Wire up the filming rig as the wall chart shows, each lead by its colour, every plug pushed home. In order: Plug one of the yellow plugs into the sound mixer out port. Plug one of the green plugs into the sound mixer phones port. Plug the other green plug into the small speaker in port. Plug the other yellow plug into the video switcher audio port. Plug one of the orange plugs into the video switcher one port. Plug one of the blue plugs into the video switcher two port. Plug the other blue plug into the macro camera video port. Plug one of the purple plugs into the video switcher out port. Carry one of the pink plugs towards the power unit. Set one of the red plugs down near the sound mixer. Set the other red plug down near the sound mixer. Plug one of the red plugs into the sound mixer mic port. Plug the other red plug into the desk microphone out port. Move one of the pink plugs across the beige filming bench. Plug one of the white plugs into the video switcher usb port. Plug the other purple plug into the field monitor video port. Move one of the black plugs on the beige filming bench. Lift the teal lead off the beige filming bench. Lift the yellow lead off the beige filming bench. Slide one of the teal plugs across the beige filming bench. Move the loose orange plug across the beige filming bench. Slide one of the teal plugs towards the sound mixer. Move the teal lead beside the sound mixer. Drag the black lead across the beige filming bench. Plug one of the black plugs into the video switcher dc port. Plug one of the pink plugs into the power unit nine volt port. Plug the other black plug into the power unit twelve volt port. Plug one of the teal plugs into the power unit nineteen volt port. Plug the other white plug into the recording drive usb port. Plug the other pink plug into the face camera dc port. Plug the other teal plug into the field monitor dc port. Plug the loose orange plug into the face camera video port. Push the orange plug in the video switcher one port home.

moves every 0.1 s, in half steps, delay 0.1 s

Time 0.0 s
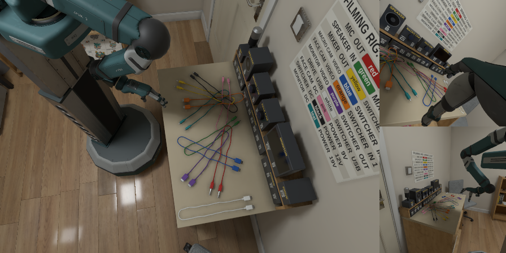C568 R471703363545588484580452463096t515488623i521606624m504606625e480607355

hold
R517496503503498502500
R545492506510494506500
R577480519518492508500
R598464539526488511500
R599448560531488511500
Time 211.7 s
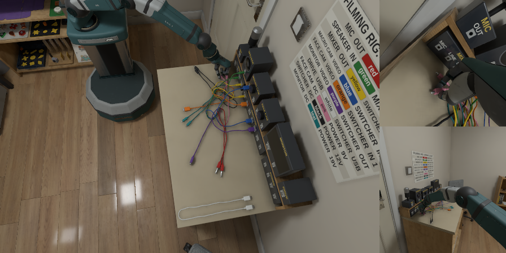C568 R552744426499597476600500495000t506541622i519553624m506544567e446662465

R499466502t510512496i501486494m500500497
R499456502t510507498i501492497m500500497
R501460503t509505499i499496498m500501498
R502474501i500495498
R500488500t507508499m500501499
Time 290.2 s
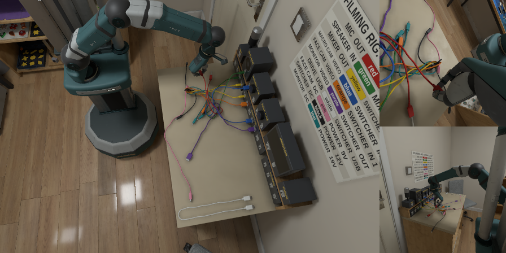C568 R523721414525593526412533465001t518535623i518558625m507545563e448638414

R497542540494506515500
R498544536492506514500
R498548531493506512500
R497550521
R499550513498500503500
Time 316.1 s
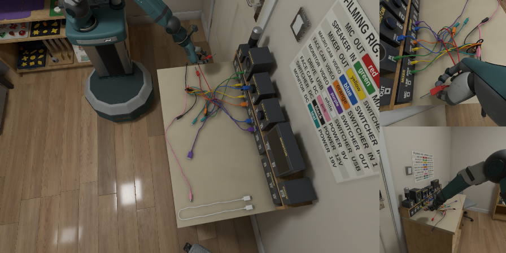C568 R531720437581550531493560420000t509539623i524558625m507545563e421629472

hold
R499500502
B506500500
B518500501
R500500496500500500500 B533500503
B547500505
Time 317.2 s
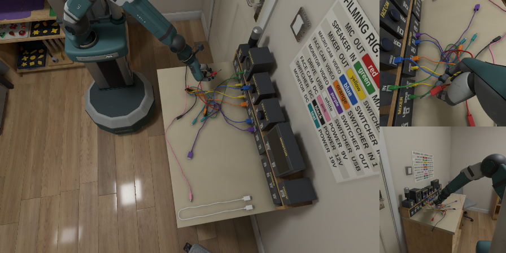C568 R538720410580550532495560420000t509539622i524558625m507545563e426629443

B535500501
B520500502
hold
hold
hold
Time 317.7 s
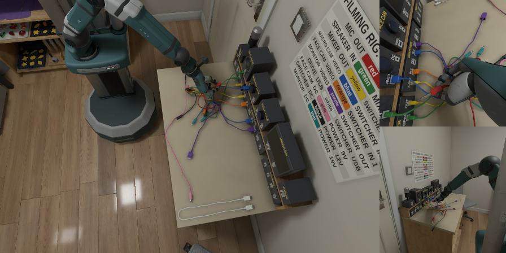C568 R541720396580550533496560420000t509540622i524558625m507545563e429629428

hold
hold
hold
hold
R498498496
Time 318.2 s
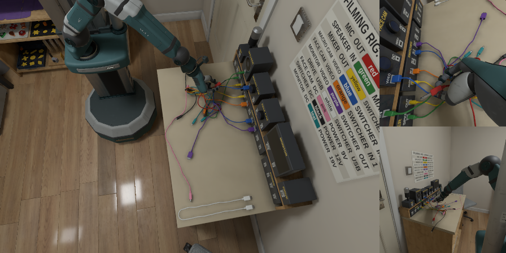C568 R541720396580550533495560420000t509540622i524558625m507545563e429629428

R485490478495500497500
R469482454487498495500
R451484425479498492500
R439492406473498491500
R432496398468500491500
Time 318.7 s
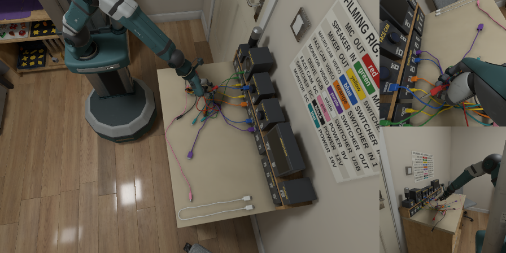C568 R535717387581550530498553415000t509540622i524558625m507545563e425627426

R437498398465498493500
R468498405456490493500
R510504420447482495500
R557520454450478494500
R585540489461476496500
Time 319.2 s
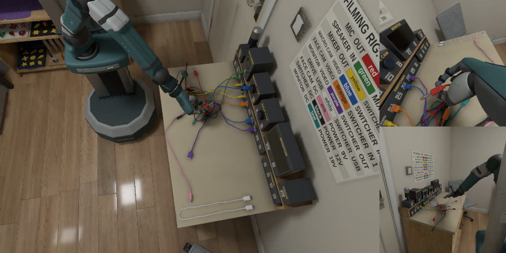C568 R526717363583553517508520402000t509540622i524558625m507545563e423628418

R579572507476482498500
R558598508489490498500
R538598506
R531582507501498498500
R532556509501496498500
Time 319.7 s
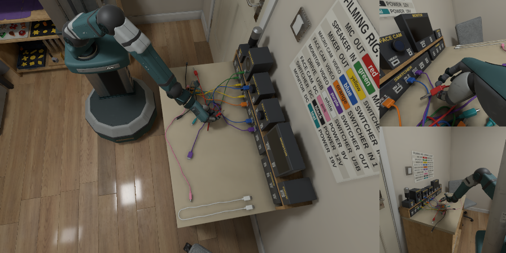C568 R543736362582555518521500402000t509540622i524558625m507545563e439646411

R532536509
R520516505
hold
R500506500
hold
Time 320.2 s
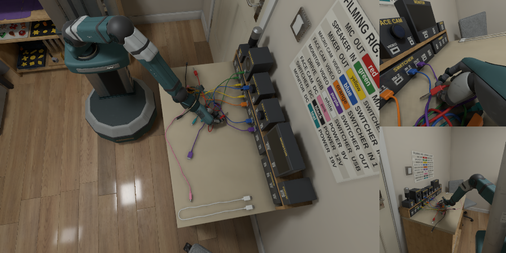C568 R548743364582554519523500403000t509540622i524558625m507545563e444654410

R500500500500500500500
hold
hold
hold
Rt508520492
Rt508516494i496483492m500499502
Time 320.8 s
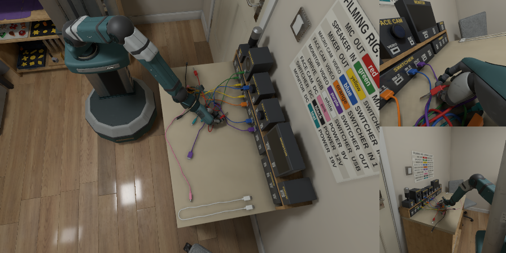C568 R549743364582554519523500403000t509540622i524558625m507545563e444654410

Rt507504499i494492497m500498506
Rt506494502i493501500m500500508
Rt506493502i495503501m500501508
Rt505495501m499500508
Ri498501500m499499506
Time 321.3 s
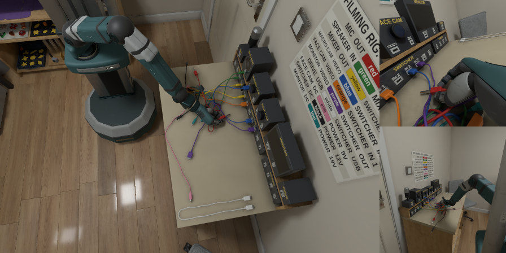C568 R549743364582554519523500403004t514534624i517561626m507544570e444654410

R500500500t500499500m500499502
Rt499501500
Rm500500499
Ri500499500m500500499
hold
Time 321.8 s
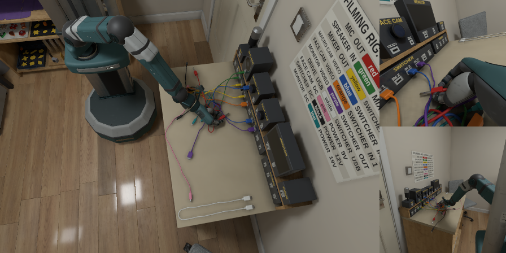C568 R549743364582554519523500403006t515532625i515562626m506543575e444654410

R501502494
R503504488
R505504484500502500500
R503502483i500500499
R503500483500502500500
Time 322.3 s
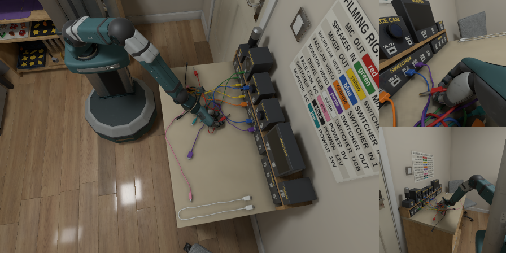C568 R549744361582554519522500402006t515532625i515561626m506543574e444655409

R503500483
R503500488
R500500496
R500498500500500500500
hold
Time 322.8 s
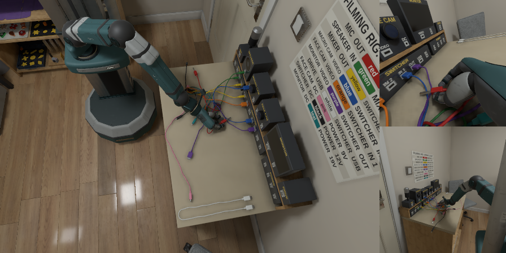C568 R550744359582554518521500402006t515532625i515561625m506543574e445657408

R500500500
hold
R501500494
R503500488500502500500i500500501
R503500483
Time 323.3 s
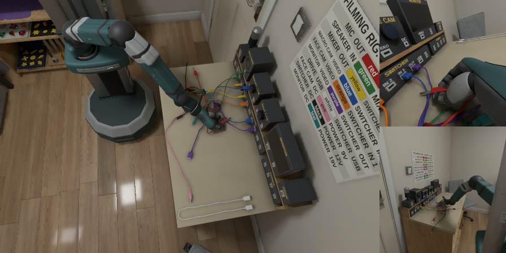C568 R550744358582554517521500402006t515532625i515561625m506543574e445657408

R501500482500502500500
R501500482500502500500
R503498483500502500500
R503500488
hold
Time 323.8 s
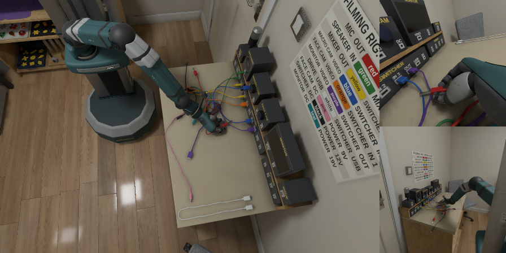C568 R551744354582554516519500402006t515532625i515562626m506543574e445659406

hold
hold
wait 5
Rt500506500i501493500
hold
Rt500502499i501496499
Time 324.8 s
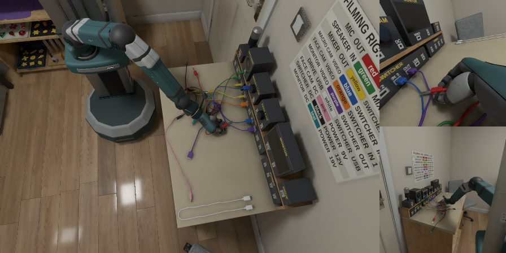C568 R551744353582554516519500402005t515533625i516561626m506543574e445659406

Rt501513496i502486495m500500499
Rt502523492i504477491m500500497
Rt503529489i505472488
Rt502526490i504474489m500500497
Rt501519494i502482493m500500497
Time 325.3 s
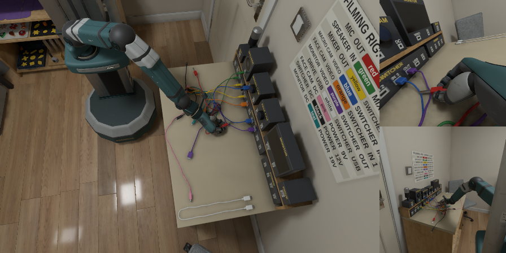C568 R551744353582554516519500402001t516534625i517557626m506543572e445659406

Rt501515496i502486495m500500497
Rm500500497
R498498499m500500497
R496482500t501516495m500500497
R491462499
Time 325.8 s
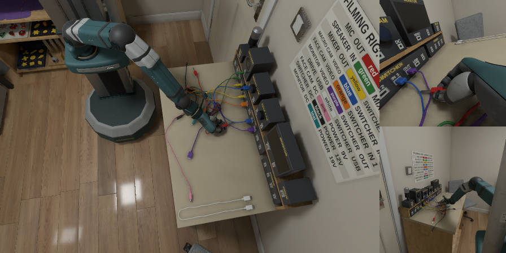C568 R551744353582554516519500402002t515534626i516557626m506544568e445659406

R488448497500502500500m500500497
R485444498
R483436497
R480428498500502500500m500501498
R482434499
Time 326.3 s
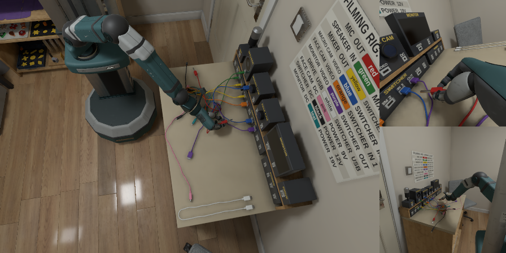C568 R548731353583554515518500402002t515534625i516557626m506544564e440649408

R487448499
R492470498
R497488498500500500500
R500498500
hold
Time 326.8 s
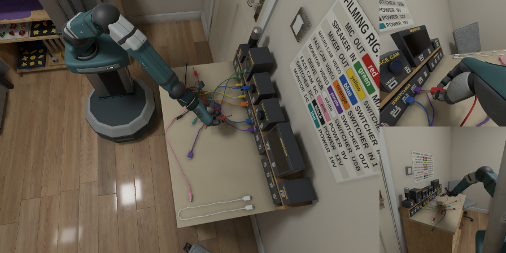C568 R545720352583555514517500401003t515534625i516557626m506545563e435642410

hold
B493500499
B480500498
B465500496
B453500495
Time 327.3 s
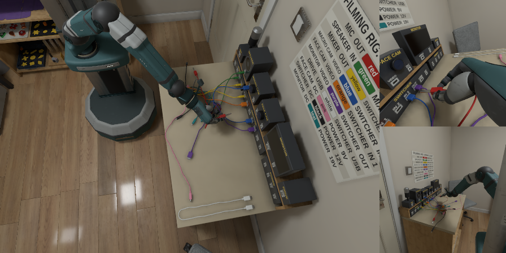C568 R544721357583554514517500401003t515534625i516557626m506545563e434642414

B444500494
B440500493
B440500493
B445500494
B454500495
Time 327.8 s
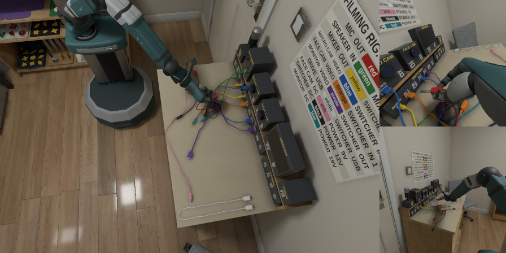C568 R536720382583554512515500401003t515534625i516557626m506545563e428642440

B466500496
B482500498
hold
hold
hold
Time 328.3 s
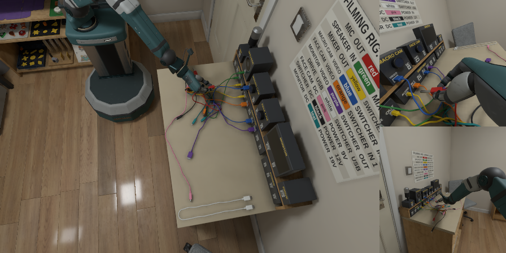C568 R533720392583554511514500401003t515534625i516557626m506545563e426642454

hold
hold
hold
R505490524511500502500
R509482552524502502500
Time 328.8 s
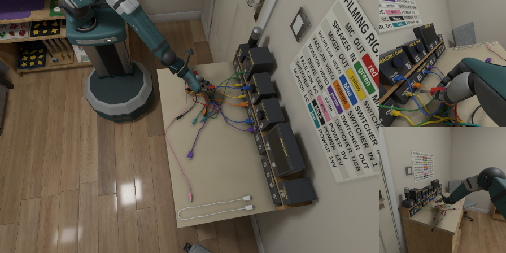C568 R534720393583555512514501401003t515534625i516557626m506545563e426642454

R505482582540506507500t502517494i503484494
R499490601550510510500t501516495i502485495
R493494614552512514500t501518494i503483494
R491500618550514518500t502521493i504480493
R504518609544514519500t502523492i504478491
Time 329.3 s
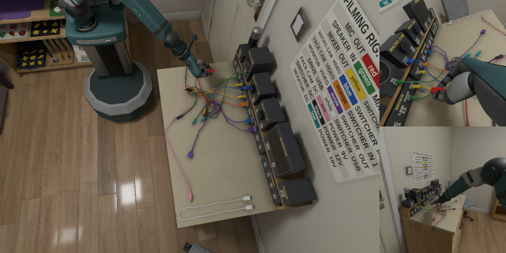C568 R534717417580553526504538408002t515534625i516557626m506545563e423634463

R523538599538512518500t503525490i503476489
R545564577526506515500t505527489i501473487
R561578554516500509500t507525490i503476489
R571578537510498506500t505528489i505474488
R576566528507498504500t505529488i505473487
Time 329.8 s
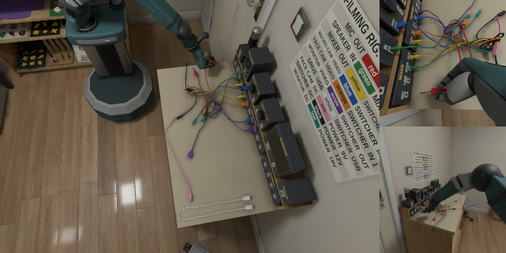C568 R543731437575556535492560420002t513534625i516557626m506545563e430639469

R566542513503498502500
R552522503
R527506497
Rt506526490i504476489
Rt506523492i503478491
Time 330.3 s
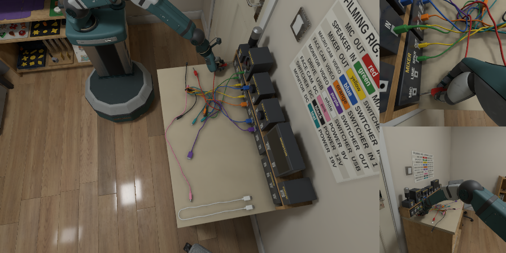C568 R556739440574556537492562422001t511535625i517557626m506545563e442654468

Rt505516496i502485495
Rt505515496i503486495
hold
R501498498t504516495i502484494
hold
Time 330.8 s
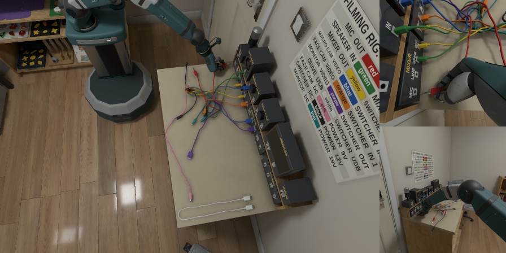C568 R556739439574556537492562422002t513534625i517557627m506545562e442654468

hold
hold
R504498500507506504500
R508498502511512509500
R512498503515514511500
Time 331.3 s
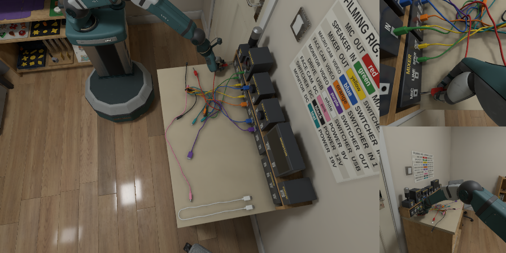C568 R556739439574556536489564424002t512534625i516557626m506545562e442654468

R512496503513514510500
R510496503508508507500
R510498503
R511500502
R511500502
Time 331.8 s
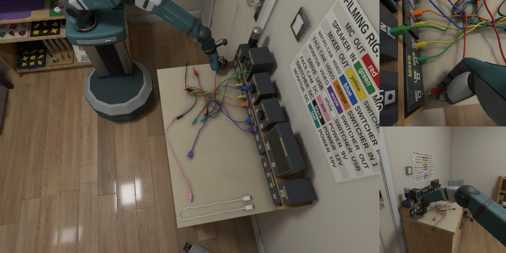C568 R559739440573558535479568430002t512534625i516557626m506545562e445659468

hold
hold
hold
hold
hold
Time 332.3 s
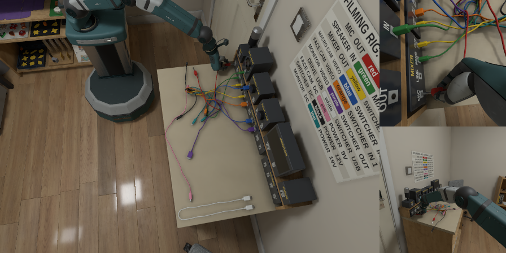C568 R560739440573558535480568430002t512534625i516557626m506545562e445661468

hold
R508500502
R514500504t504519494i503482494
R518500506500498500500
R518498506
R520498505t505522492i504478491
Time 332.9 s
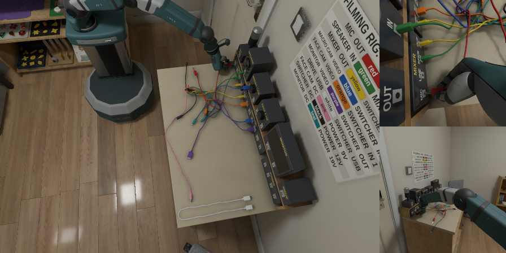C568 R562739440573558536480568430002t512535625i516558627m506545562e447664469

R520500505t506524491i505474489
R520498505500498500500t506527489i505471487
R520498505t508529488i506468485
R524498507t509531486i506466483
R523498509t511532486i507464482
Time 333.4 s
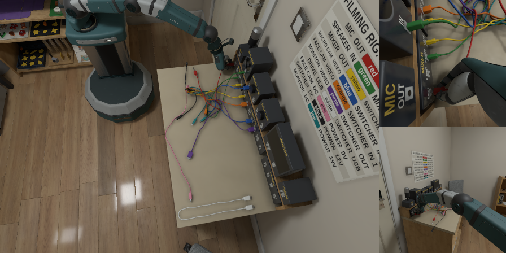C568 R566739441572559537480568430000t508538624i516558627m506545562e449670469

R517498507t511532486
hold
hold
hold
hold
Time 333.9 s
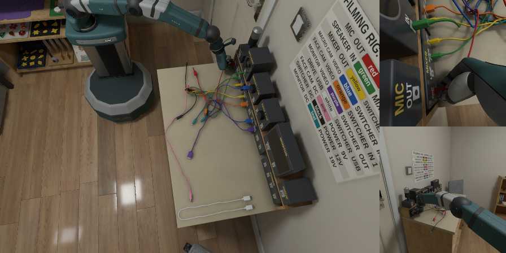C568 R568738441572559537480568430000t507539624i516559627m506545562e450674469

R507500504t511527488i506467485m500500501
R505500503t509513495i503483493m500499505
R503498502t508495500i500503499m500499510
R500496500500500500500t508489501i499509499m500500507
R494490499t508489501i499507498m500500503
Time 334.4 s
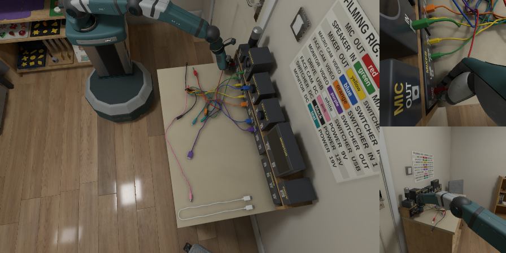C568 R568738442572559537480568430000t508537623i516560627m507544568e450673469

R484486495t505490501i499505498m500500502
R474478494500502500500t504492500i500501499
R466476494t500498500i500499500m500500502
R456470495500502500500t498502500m500500502
R451470497500502500500
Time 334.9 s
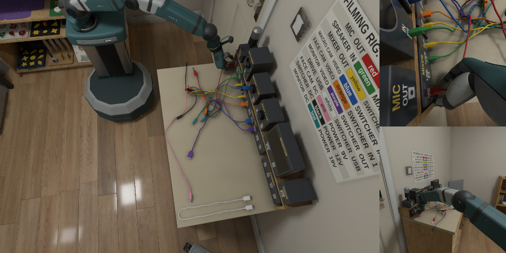C568 R564734441573559536480568430016t517525624i515567625m507544573e447664469

R451470497
R457474498501502503500
R473484498
hold
R499502502500500500500
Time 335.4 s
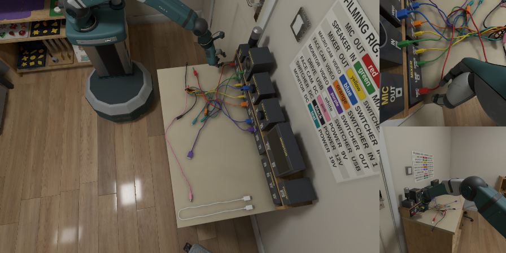C568 R553728440573559535478568430012t515527624i515566625m507543574e439649469

hold
hold
R492498498490484501500i500501500
R482496494477464503500t500505499i500497499m500500499
R473494491466444503500t499500500i500501500m499500500
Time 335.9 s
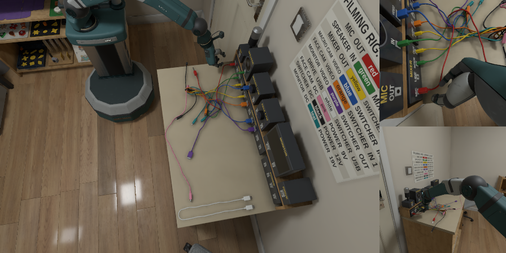C568 R552728440572560536481567428012t515527624i515566625m507543574e439649469

R466494491457432507500t500504499i500497500
R463494492451426508500t501507498i501493499m500500497
R462494494448424509500t501510497i501490497
R461494496448424509500t499496501i499502501m500500501
R462494498446424510500t499493502i499506502m500500502
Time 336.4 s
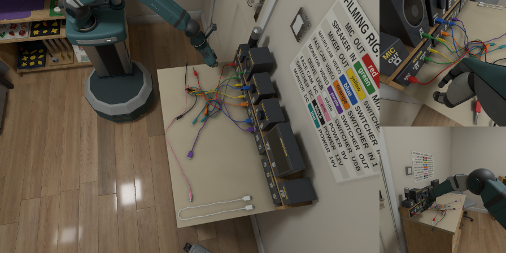C568 R543727438543579544528534411001t516535622i516559624m506543571e433642468

R463494499446424510500
R462496501445426512500m500500501
R461496503445426512500m500500501
R460498505444428513500
R460500505444428513500
